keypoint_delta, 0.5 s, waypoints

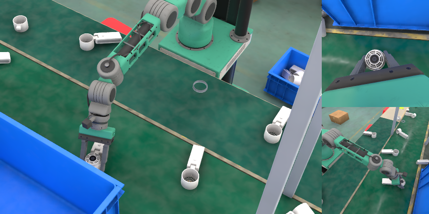R -181 1520 1018, -13 82 -56, -98 0 22, 58. Camera 1556, 3 76 65, 100 -3 0

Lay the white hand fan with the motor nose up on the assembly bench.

R555458572493499502511500495
